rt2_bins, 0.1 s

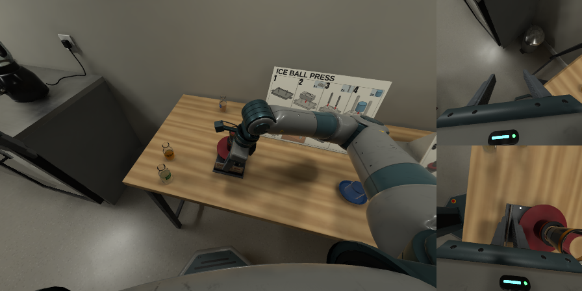R 450 -83 49, 10 24 -96, 93 -37 0, 17. L 430 507 210, 27 21 -94, 60 -80 0, 77. Base. Head -7 50. Camera 130 -8 561, 63 -8 -77, -13 -99 0

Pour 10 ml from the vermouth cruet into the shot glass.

0 128 129 139 128 128 128 215 128 128 128 128 128 128 102 128 128 128 128 128
